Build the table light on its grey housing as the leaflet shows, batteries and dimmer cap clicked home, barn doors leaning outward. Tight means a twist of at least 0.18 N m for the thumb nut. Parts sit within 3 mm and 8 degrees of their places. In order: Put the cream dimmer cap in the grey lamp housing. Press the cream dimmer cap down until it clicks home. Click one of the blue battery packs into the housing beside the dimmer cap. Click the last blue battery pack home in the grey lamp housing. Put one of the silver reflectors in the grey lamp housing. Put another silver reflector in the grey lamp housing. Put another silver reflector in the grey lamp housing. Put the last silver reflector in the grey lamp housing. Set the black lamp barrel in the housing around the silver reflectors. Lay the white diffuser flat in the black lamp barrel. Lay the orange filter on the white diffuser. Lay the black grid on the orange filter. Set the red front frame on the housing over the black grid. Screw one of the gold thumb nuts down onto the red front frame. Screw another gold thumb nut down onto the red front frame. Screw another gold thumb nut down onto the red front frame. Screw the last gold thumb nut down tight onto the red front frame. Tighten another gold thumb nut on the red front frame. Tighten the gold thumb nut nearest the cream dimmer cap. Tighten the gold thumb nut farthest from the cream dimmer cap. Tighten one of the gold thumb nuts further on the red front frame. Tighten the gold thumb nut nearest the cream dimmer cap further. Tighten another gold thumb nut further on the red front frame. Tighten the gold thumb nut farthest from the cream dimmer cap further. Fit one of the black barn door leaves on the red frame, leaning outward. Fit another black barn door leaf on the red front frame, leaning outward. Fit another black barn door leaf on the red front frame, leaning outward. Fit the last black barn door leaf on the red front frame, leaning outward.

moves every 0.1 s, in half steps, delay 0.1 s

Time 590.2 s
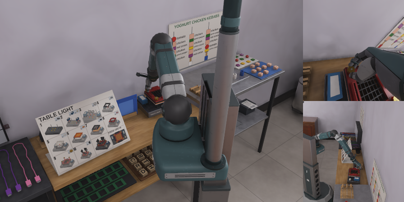C532 R483728643473596504519501598013t506533623i525560625m508563625e505616551

hold
R494502501499502502500t522531486
hold
R494502501
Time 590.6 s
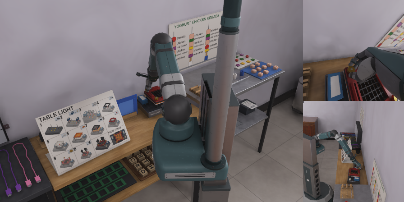C532 R483728643472596504520502598013t508533623i525561625m505562624e505616551

Rt521532485i496485494m501486495
hold
R497500500500500500500
Rt520531485i496483493m500488495
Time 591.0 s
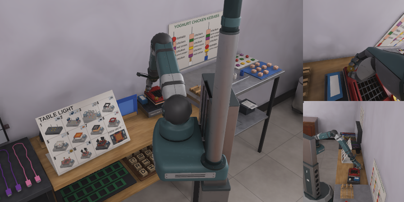C532 R484729643472596504520502598013t510533623i524562625m506560624e505616551

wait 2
Rt512520493i499488496m500493497
Rt502503499i500498499m500499499
Rt500498500i500501500m500502500
Rt500496500i500503500m500503500
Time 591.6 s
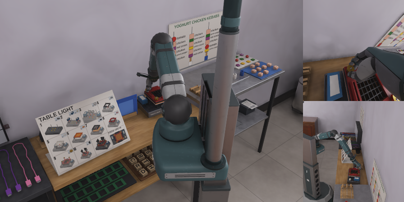C532 R483729643473596504520502598016t511532623i524564625m505561624e505615551

Rt502492500i500507500m501507501
Rt504492501i500507500m501509502
Rt504495501i500503500m501509502
R500502500t503499501i500499500m501508502
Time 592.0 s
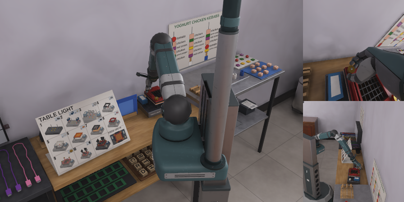C532 R483728643472596504520502598029t512525624i523570625m506567624e505616551

R499502502501498498500m501507502
R496502502501492496500
R492502501501484488500
R492502501504470478500
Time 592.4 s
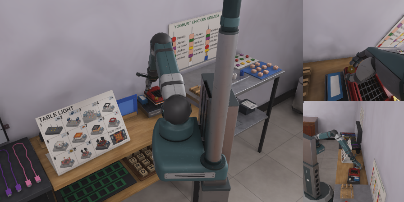C532 R483728643474596504518501598032t515523625i523570625m507572625e505616551

R493502499506460469500
R493502499505454464500m500499500
R493500499507450462500m500496499
R494500498507450462500m500495499
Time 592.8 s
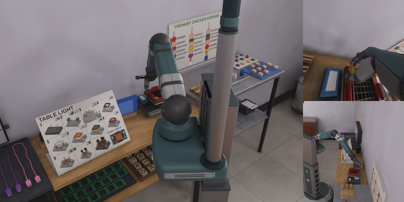C532 R482729643492600503492496600033t515524625i523569625m507575626e503616551

R495500496507452465500
R497502498507454465500t499500500
R497502498506460469500
R497500498504472478500
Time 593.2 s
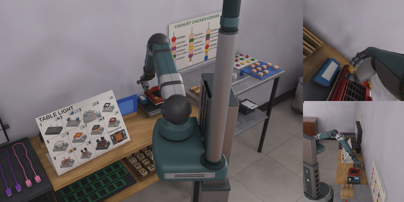C532 R482729643517598510457499590031t515524625i523569625m507570625e502616551

R498500499503484490500
R499500502501494496500
R500500500501498498500
hold
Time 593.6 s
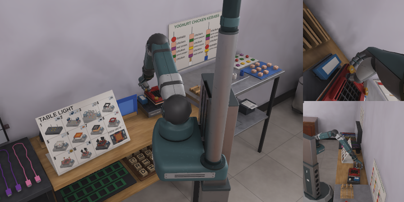C532 R482729643526595515444502583031t515524625i523569625m507570625e501616551

R500498500500500500500
hold
hold
R500502500t500504500i500497500m500497500
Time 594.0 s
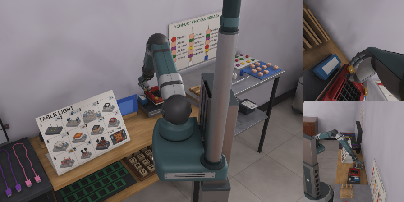C532 R482729643526595515444502583031t515524625i523569625m507570625e501616551

R502502501t500505500i500495500m500495500
Rt500505500
R502500501499502502500t500505500i500495500m500495500
R502500501495512509500t500500499i500495500m500495500
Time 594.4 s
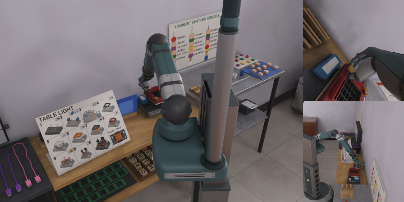C532 R483729643526595515444502583022t515528625i523565625m507565625e501616551

R500500503491524515500t500499500i500495500m500495500
R502500504488530521500t501508498i500497499m499498499
R504500501490532523500t502523493i499492497m499493496
R503498500491532521500t504534487i498487495m499487494
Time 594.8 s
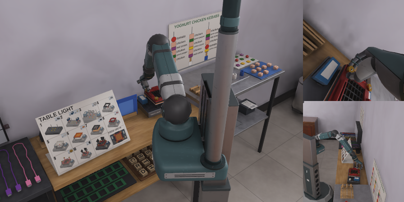C532 R482729644516599505459502591019t515528624i524562625m506563625e502617551

R502498501493532522500t505535485i497485494m499485493
R500498503496532522500i497484494m499484493
R502498504496532522500
R503498502497532520500t509533485
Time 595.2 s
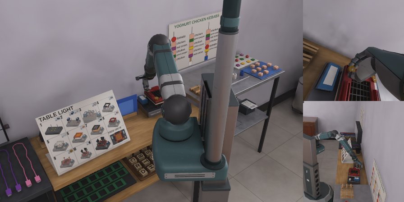C532 R482729643501600498481502598015t510532624i524561625m506563625e503617552

R503498502498532522500t511533485
R503498502500532523500
R502500501502532524500
R502500501502532524500t515533485
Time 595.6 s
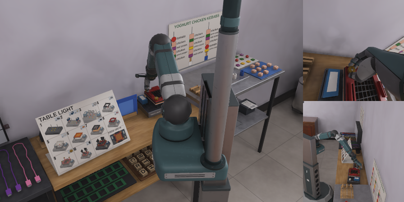C532 R482729643482598500507501600014t507532623i524560625m506562625e504616552

R502502501501528521500
R500502500502518514500t518534485m499484492
R499502502502508507500
R497502500500504503500
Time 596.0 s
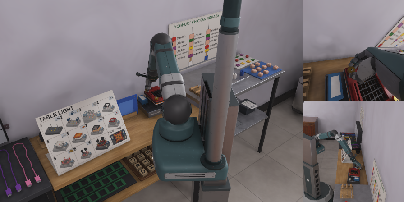C532 R483728644472596504520501598013t506532623i524559625m506562624e505616551

Rt520534485i497486494m500484493
hold
R496502502t521534484
hold
Rt522535484i497485494
R499500502
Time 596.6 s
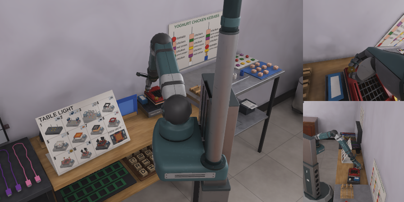C532 R483728643472596504521502598014t508532623i524560625m508562624e505616551

Rt523535483
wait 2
Rt519530487i497486494m498485494
Rt509513497i498494498m499494498
Rt500499500i500501500m500501500
Rt500497500i500503500m500503500
R497502500t501496500i500505500m501505500
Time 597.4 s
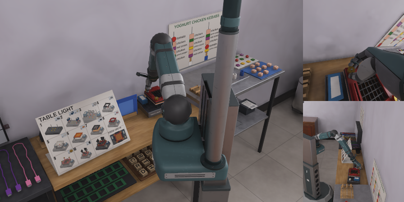C532 R483728644472596504521502598017t506530624i525561625m508564625e505616551

Rt505489500i500512500m500512500
Rt508489500m499513500
Rt507494501m499512501
R503500500t504500500i499502500m498508501
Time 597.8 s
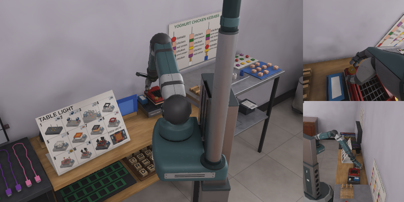C532 R482728644472596504521502598039t512519624i525572625m507575624e505616551

R500490500t501502500m499498501
R497476500m500494500
R497464500
R497456500m500497500
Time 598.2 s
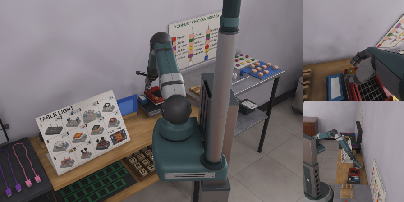C532 R482726644472596504521502598038t515520624i524573625m506575625e505615551

R498466499
R498484499
hold
hold
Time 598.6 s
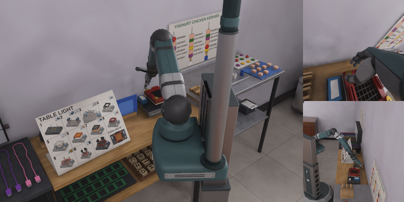C532 R482720644472596504521502598037t515520624i524573625m506573625e505610548

R486496492498502503500t501508500i500492500m500491500
R469492481495504506500t501511500i500489500m500488500
R443486463489506511500t500510500i500490500m500493500
R421482446483510515500t500502500i500496500m500495500
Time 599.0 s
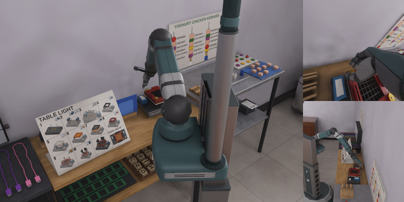C532 R476718640467595501523507597018t515530624i524563625m506563625e502608546

R406480432481512518500t500502500i500498500
R400480427481514518500t500501500
R396484429478516518500t501512497i499493498m500494497
R392490434475516516500t500503499i500498499m500498499
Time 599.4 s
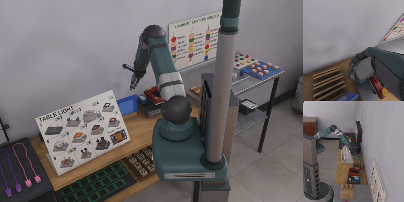C532 R455714625455589492531524592011t515533623i524560625m506560625e494602540

R387494437475516513500t501513496i499493498m500494497
R385498436476516512500t500500501i500501500m500500501
R386500432477518510500t501509497i499497499m500496498
R390500430475518509500t499491503i501505502m500505502
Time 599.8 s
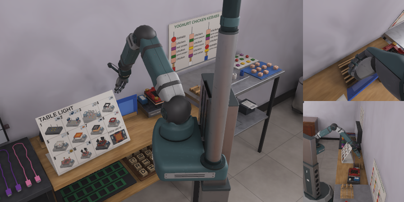C532 R435714613447583484538540583001t516540622i523557624m506557624e487602536

R394500425475518506500
R395502420476518504500t499491503
R393504422479518501500
R393510429480518500500i500501500
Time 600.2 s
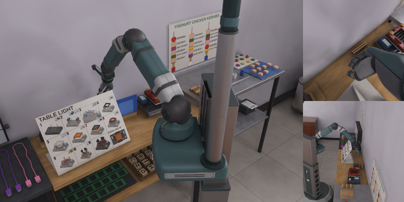C532 R413714597441578478547555569012t515533624i524560625m506561625e476603531

R388520438481518498500
R384526447484516498500
R386530452485516496500
R392534454486514495500
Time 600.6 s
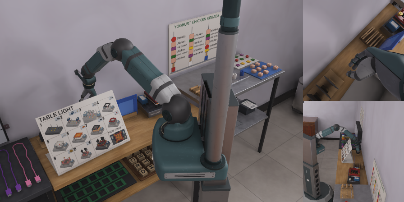C532 R389718585440576476556562555014t515532625i524561625m506561625e463612528

R411544458491512495500
R433554468494508498500
R465548483497506500500
R488534493
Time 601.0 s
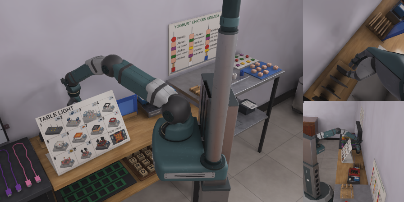C532 R372728577440576475562564546014t515532625i524561625m506561625e452629526

R498518499500500500500
hold
hold
R500500500
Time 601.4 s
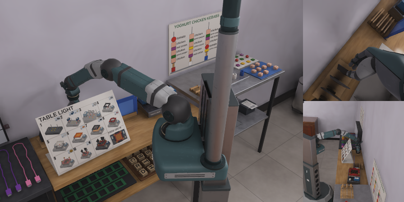C532 R371731577440576475562564546014t515532625i524561625m506561625e450634526

hold
hold
R492512497
R485524493500498500500
R483532489
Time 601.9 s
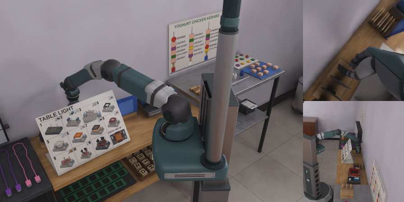C532 R370733576440576475562564546014t515532625i524561625m506561625e450635526

R485530491500498500500
R492518494
hold
hold
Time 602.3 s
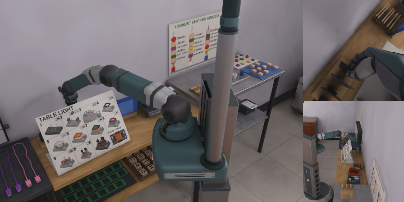C532 R368738575441576474561564547014t515532625i524561625m506561625e448641525

R500500500
Rt500506500i500495500m500495500
hold
Rt500506500i500495500m500495500
Rt500505500i500495500m500495500
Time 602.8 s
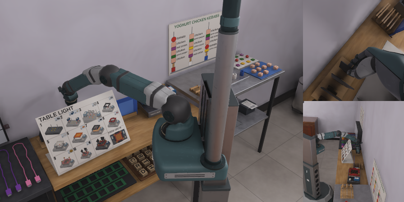C532 R368738575440576474561564547005t515537625i524557625m506557625e448641525

Rt500505500i500495500m500495500
Rt500502500i500497500m500499500
Rt501508497i499497498m500498498
Rt501514494i498495497m499495496
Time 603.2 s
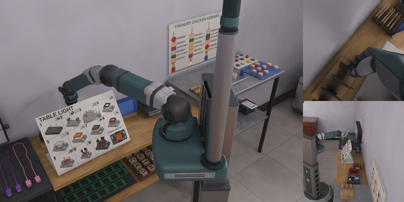C532 R368738575440576474561564547000t515539625i524554626m507554626e448641525

Rt502517493i498493497m499493496
Rt502515494
hold
R500494500
R500488500
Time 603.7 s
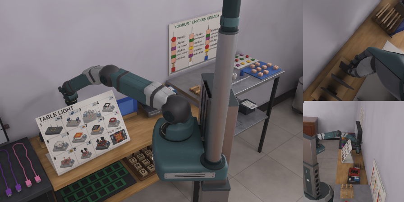C532 R368738575440576474561564547000t515541624i524554625m506554625e448641525

R502472501
R506456502
R514432508500502500500
R523416516
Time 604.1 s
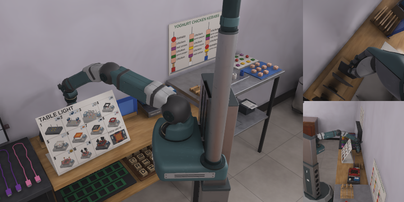C532 R369731575440576474561564547000t515542624i524554625m506554625e450633525

R538412527502500501500
R552418538
R569430551504494501500
R583444560506490499500
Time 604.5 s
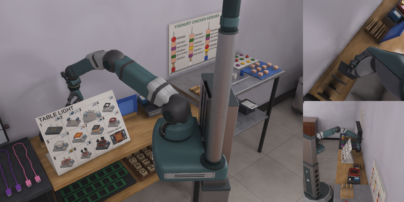C532 R376715580440576476561563547000t515542624i524554625m506554625e455622525

R595452564507486501500
R600454563508486499500
R602456561508484499500
R602460561510482497500
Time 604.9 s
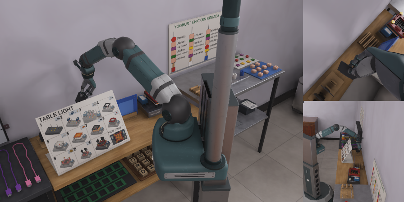C532 R395704593442577475557561555000t515542624i524554625m506554625e467610529

R602468564511476496500
R602474567514472495500
R605476567514470495500
R606476565515470494500
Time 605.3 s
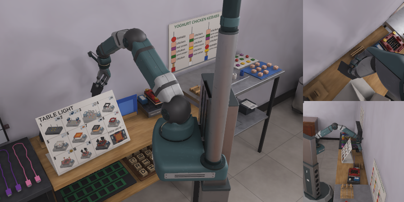C532 R416697606448581472547555569000t515542624i524554625m506554625e478603532

R609478562515470491500
R610482558515470491500t501513495i498492497
R613488553514470488500
R614492548514472488500
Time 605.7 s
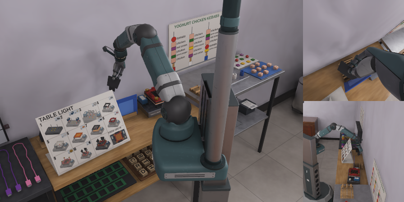C532 R442693621461587471532543585000t515542624i524554625m506554625e491599536

R616496547514474488500
R616498543513474487500
R614498536511476486500
R606498527511478486500
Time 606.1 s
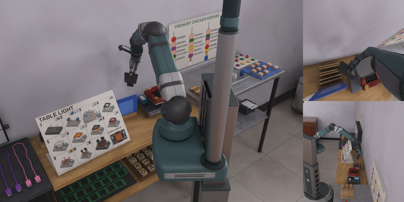C532 R467692630475593473518532593000t515542624i524554625m506554625e501598539

R579500519509484489500
R550500511505490494500
R525500507502494497500
R510500503501498498500
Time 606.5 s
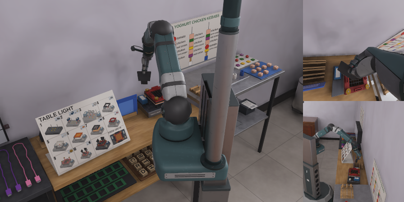C532 R481692634483596476510526596000t515542624i524554625m506554625e505598539

R504500501
hold
hold
hold
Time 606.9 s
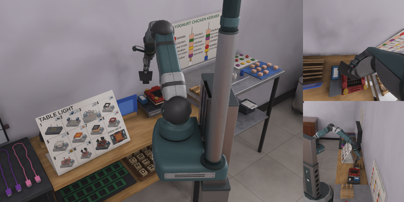C532 R482692634484596476510526596000t515542624i524554625m506554625e505598539

B500500503
B500500512
B499500525
R497500498 B499500539
B499500551
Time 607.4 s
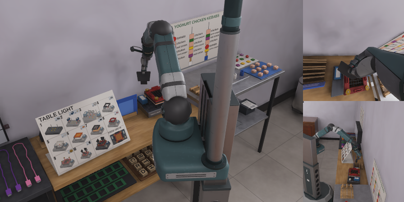C532 R475692631485596475505526596000t515542624i524554625m506554625e502598537

B499500561
R499500499 B499500569
B499500574
B499500577
